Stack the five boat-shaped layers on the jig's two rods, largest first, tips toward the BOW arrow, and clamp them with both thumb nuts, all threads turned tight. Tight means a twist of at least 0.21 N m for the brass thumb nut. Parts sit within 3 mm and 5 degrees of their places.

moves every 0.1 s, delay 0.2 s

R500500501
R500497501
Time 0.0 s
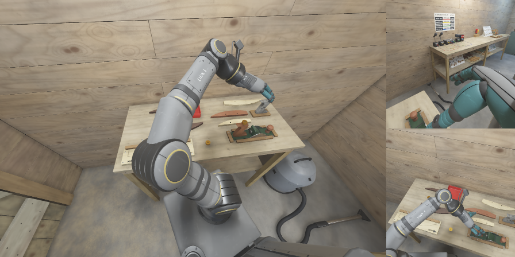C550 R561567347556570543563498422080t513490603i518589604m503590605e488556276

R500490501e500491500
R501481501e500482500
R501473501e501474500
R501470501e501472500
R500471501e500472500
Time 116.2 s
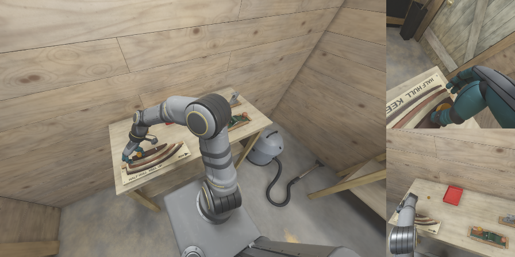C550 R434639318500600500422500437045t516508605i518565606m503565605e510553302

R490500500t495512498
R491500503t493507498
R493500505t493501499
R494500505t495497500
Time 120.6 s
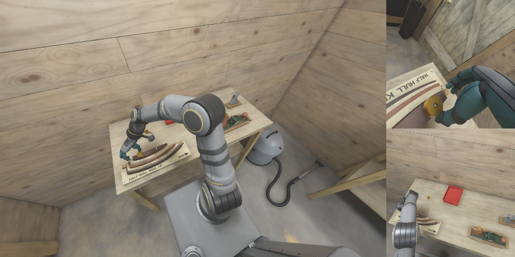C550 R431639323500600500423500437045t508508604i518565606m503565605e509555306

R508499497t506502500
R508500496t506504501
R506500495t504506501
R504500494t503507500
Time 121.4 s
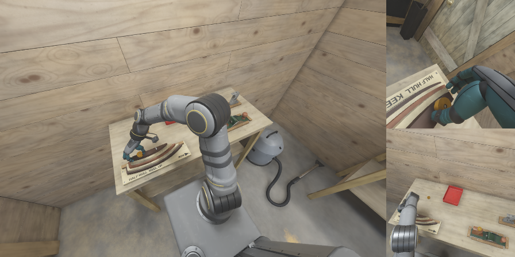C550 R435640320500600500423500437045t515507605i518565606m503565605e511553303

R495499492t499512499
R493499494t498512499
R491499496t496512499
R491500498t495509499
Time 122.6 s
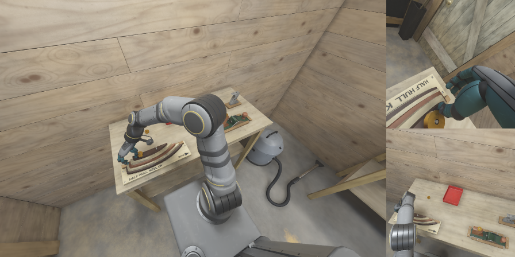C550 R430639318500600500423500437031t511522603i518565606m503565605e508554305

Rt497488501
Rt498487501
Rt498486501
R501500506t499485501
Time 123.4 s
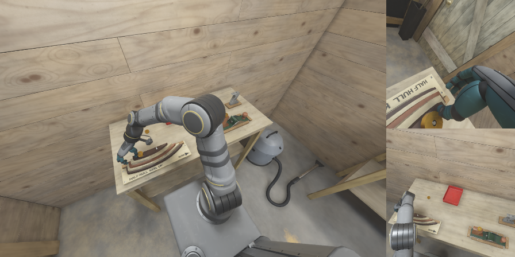C550 R429639319500600500423500437033t512519604i518565606m503565605e508555306

R505501512t500480500
R507501511t501479500
R509501510t502478500
R510501508t505479500
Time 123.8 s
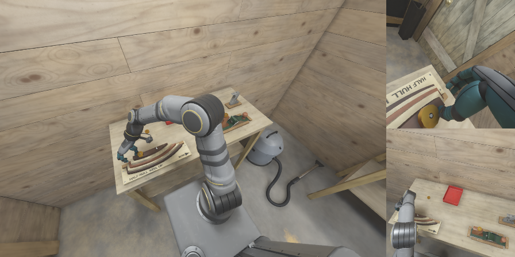C550 R429639321500600500423500436036t509517604i518565606m503565605e508555306

R510500505t507485499
R508500502t506495499
R508500501t501510501
R508500499t499515501
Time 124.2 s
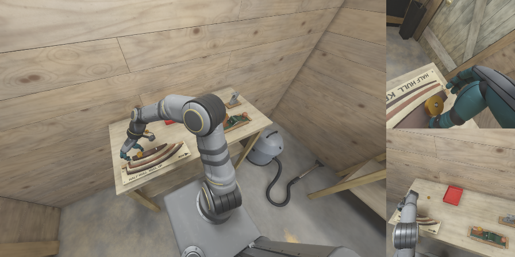C550 R432639323500600500423500437055t514497604i518565606m503565605e509555306

R508499498t498515501
R506499496
R505499494t501508500
R503500492t502508500
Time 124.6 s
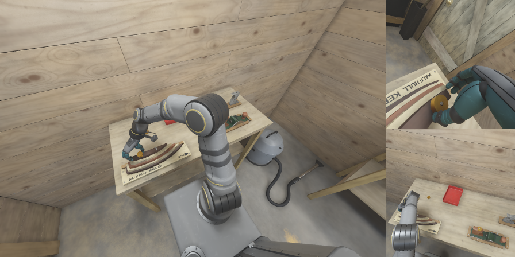C550 R434639322500600500423500437045t511508605i518565606m503565605e510554305

R502500491t504509499
R500499490t506510499
R498499490499500500500t507512499
R497499489t509514499
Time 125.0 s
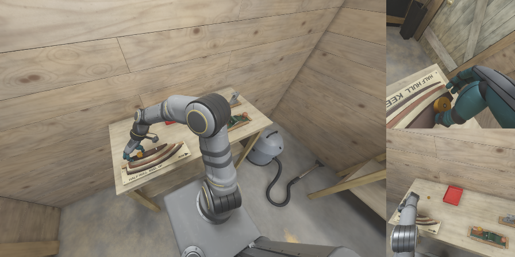C551 R435640320500600501423500437046t507507604i518565606m503565605e511553303

R495499489t511516499
R494499489t512519499
R501499500500500500500t513522499
Rt513525498
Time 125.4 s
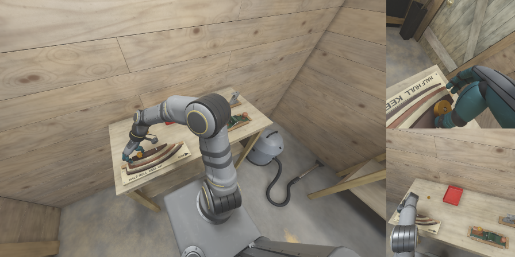C551 R434640319500600500423500437050t507502604i518565606m503565605e510553303

Rt513527498
Rt512525497
Rt512524496
Rt512524496
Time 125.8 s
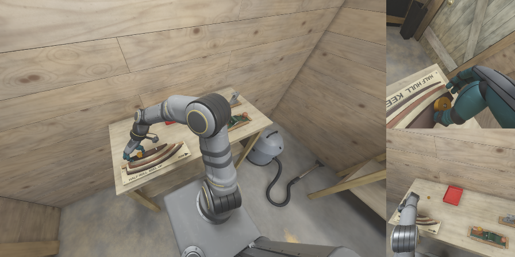C551 R435640321500600501423500437043t511510605i518565606m503565605e511553303

Rt511524495
Rt510525495
hold
Rt509525495
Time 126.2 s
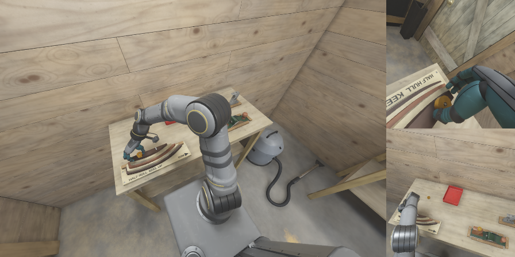C551 R435640321500600501423500437042t514511605i518565606m503565605e511553303

hold
R498498495t508525494
R500497497t508526494
R500491501
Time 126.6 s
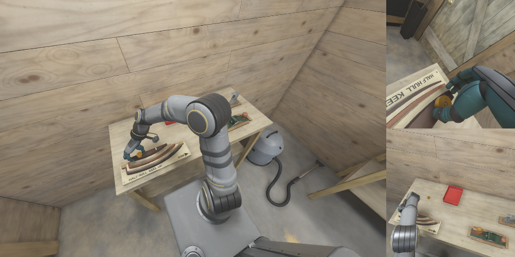C551 R435640321500600501423500437041t514512605i518565606m503565605e511553303

R499482504500502500500t507525494
R496479518503506505500t506523494
R492483539507512513500t502521494
R491492559512517522500t496497501
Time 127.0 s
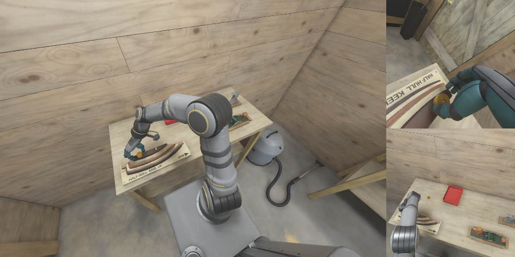C550 R435636323499600501422500438025t520528602i518565606m503565605e512553303

R491498569517519529500t493482505
R492500572518520529500t493478505i500501500m500502500
R491501577516522524500t495484502i500502500
R489501581506523513500
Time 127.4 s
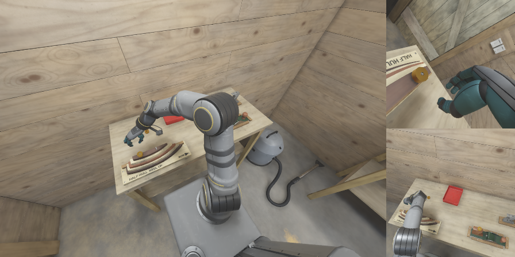C550 R431634346472594521413484454035t514518605i518566606m503566605e517553306

R486501583493522498500t499496500
R485507577482520486500
R485519566476517478500
R489531551476514476500
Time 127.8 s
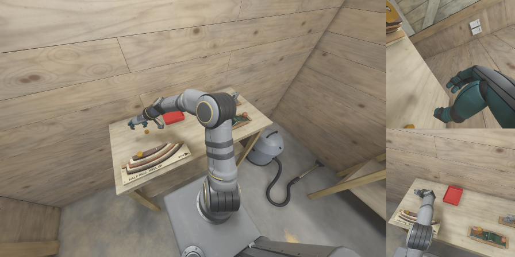C550 R427634369474594523406480474042t513512605i518567606m503567605e513561317

R493540532481509480500
R497539517488505486500
R499527506
R501513502498501497500
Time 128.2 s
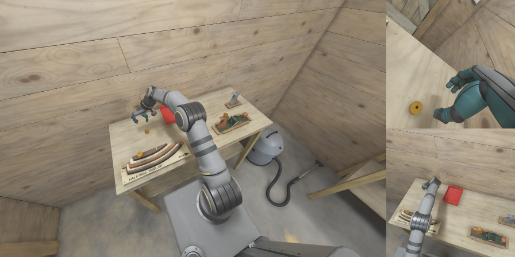C551 R425646381499600500401499488043t513512605i518567606m503567605e498579326

hold
hold
R500500500
hold
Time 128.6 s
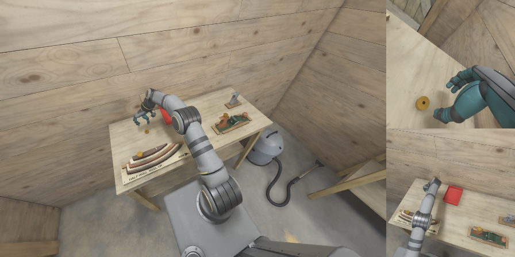C550 R425648381500600500401500489043t513512605i518567606m503567605e496582327

R500500499
R502507496
R503515492
R504526491
R503532491
R503532493
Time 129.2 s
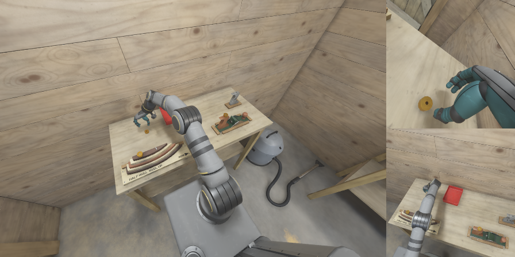C550 R426653379500600500401500489043t513512605i518567606m503567605e497581327

R502528496t500502500i500498500m500498500
R501520498t500506500i500494500m500495500
R501515500m500495500
Rt500505500i500494500m500495500
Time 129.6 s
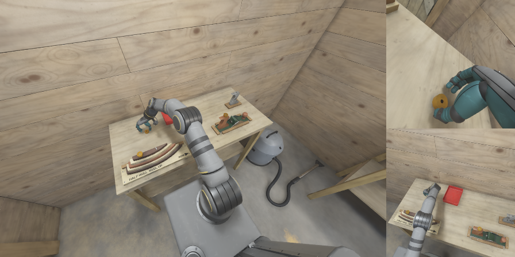C550 R426662378500600500401500489037t513514605i518564606m503564605e497584328

Rt500505500i500493500m500495500
R500501500t500504500i500493500m500495500
Rt500504500i500493500m500495500
R500500500t500505500i500493500m500495500
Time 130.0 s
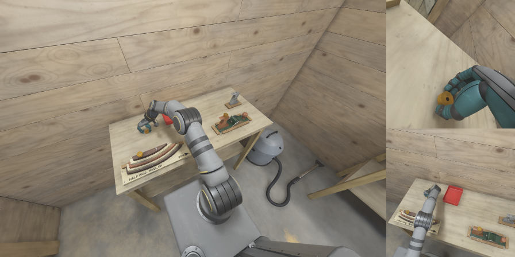C550 R426664378500600500401500489025t513519605i518556606m503558605e497585328

Rt500500499i500498500m500495500
Rm500495500
Rt500504499i499494498m500499499
Rt501510499i499492498m500499499
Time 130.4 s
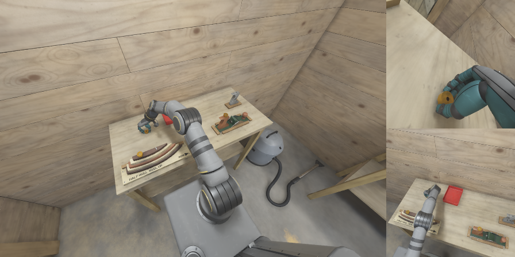C550 R426664378500600500401500489023t513519604i518554606m503554606e497585328

Rt501513498i499491498
Rm500498499
hold
R501495500t501511498
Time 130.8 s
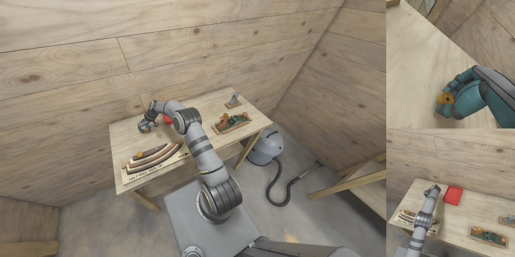C550 R426664378500600500401500489021t513520605i518553606m503554605e497585328

R501484500t501510498
R502469499502500503500
R504452496507501507500
R507443492513503513500
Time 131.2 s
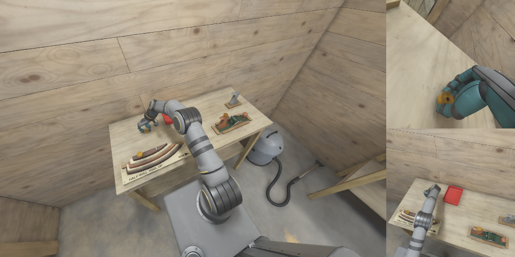C550 R426659378499600501401499489021t512520605i518553606m503554605e498583327

R510444487518506519500m500499500e544444475
R516450480519509521500e555448473
R524457471515514519500e559454468
R530464463506517512500
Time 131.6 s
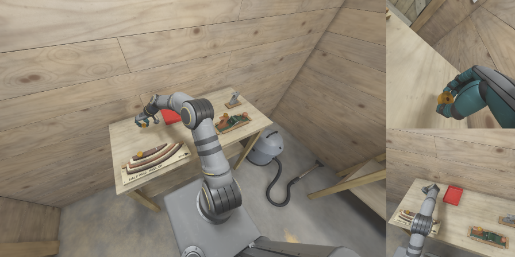C550 R429641374480596520402481494021t512520605i518553606m503555605e510566321

R532476460493519500500
R529487461483519491500
R526494465477519485500
R525496468477519484500
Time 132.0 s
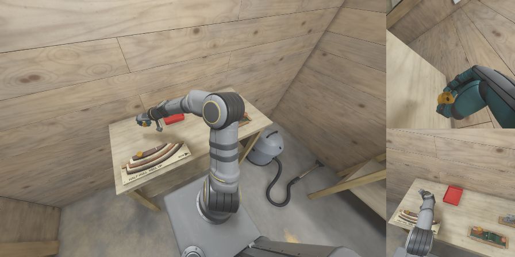C550 R438633362482597519403480515021t512520605i518553606m503555605e520554307

R525497470481518486500
R521498475487515490500
R514499484493510494500
hold
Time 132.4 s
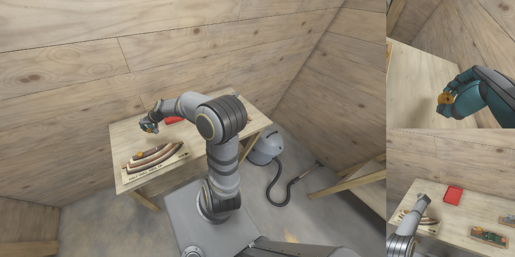C550 R445633353497600502406496533021t512520605i518553606m503555605e516548294

hold
hold
hold
hold
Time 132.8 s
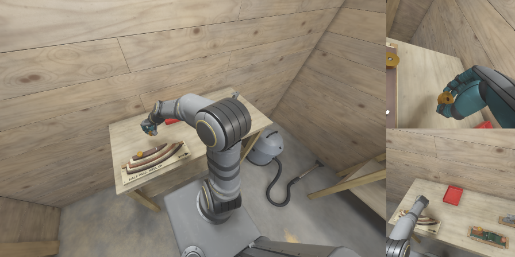C550 R447633351499600500407499537021t512520605i518553606m503555605e516548292

B493500500
B479500501
B463501501
B454501502
B457501502
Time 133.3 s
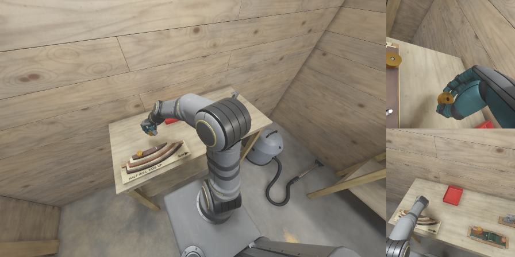C551 R447633351500600500407500537021t512520605i518553606m503555605e517548291

B469500501
hold
hold
hold
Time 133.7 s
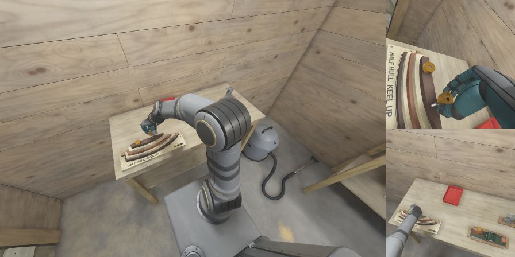C550 R446632352499600500407499537021t512520605i518553606m503555605e516548293

hold
hold
hold
hold
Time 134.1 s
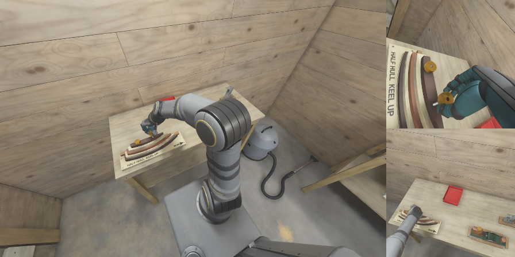C550 R447633351499600500407500537021t512520605i518553606m503555605e516548292

hold
R500502501
R500503501
R500505501499500499500
R500505501
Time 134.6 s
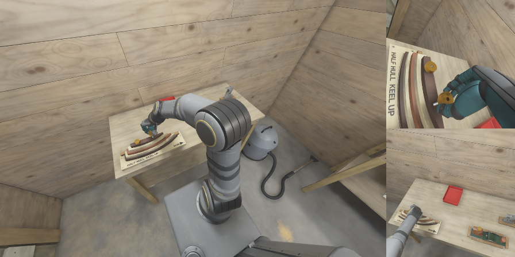C550 R447633351499600500407500537021t512520605i518553606m503555605e516548292

R500505501
R500505501500500500500
R501504500
R501504500
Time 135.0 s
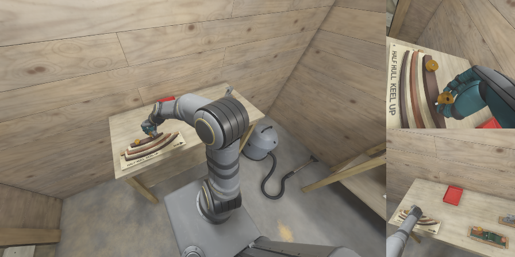C550 R447635351500600499407501537021t512520605i518553606m503555605e516548293

hold
hold
hold
hold
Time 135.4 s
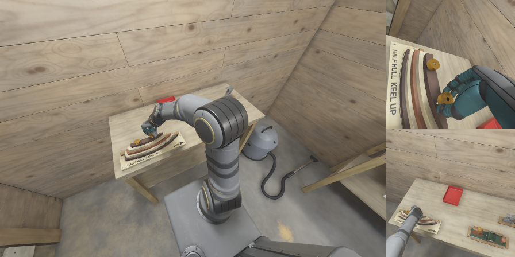C550 R447636351500600499407500537021t512520605i518553606m503555605e516548294

Rt502513497i500490497m500497499
R500502501t502514496i500489496m500496498
R500504501
R500506501
R501506500t502514497
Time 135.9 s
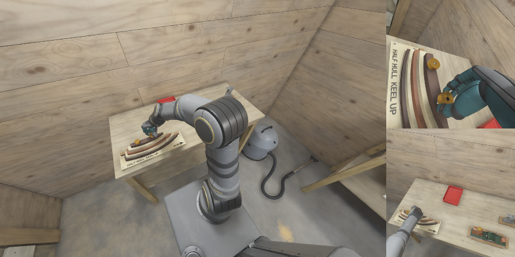C550 R446637351500600499407500537020t512520604i519553606m503554605e516548294

R501504500
hold
hold
hold
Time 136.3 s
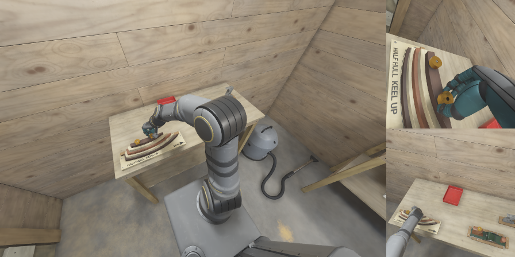C550 R447638351500600499407500537021t512520605i519553606m503554605e515549295

Rt502512497i499491497m501498499
Rt501505499i499496499m500499500
Rt500499500i500501500m500501500
Rt500499500i500501500
Rt500498500i500502500m500502500
Rt500498500i500502500m500502500
Rt500496500i500505500m500505500
Rt500493500i500511499m500509500
Rt501496500i499509499
hold
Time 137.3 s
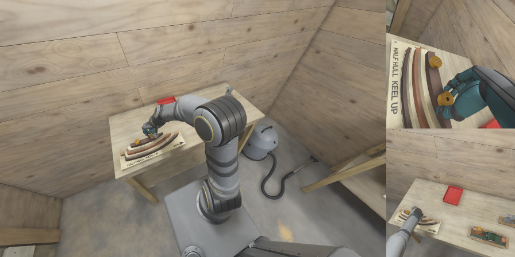C550 R447638351500600499407500537035t512514605i519562606m503561605e515549295

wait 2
R500500501
R495499504
R490499507501500500500
R487499505
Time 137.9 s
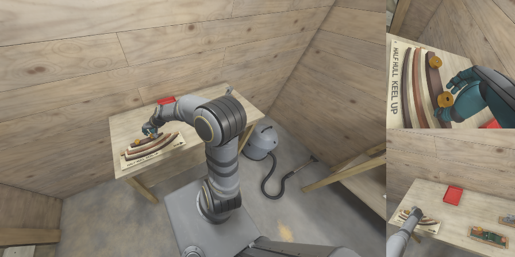C550 R446638351500600499407500537039t513513605i518566605m503565605e515549295

R487500500t500501500
R487500497
R486500497t501507499
R486500501t501510499
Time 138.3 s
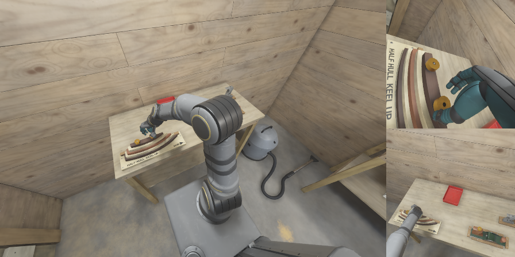C550 R443638352500600500407500537046t511506605i518566605m503565605e513550297

R487500506t501513499
R490500512t499516499
R494499515t496516499
R500499517t494514499
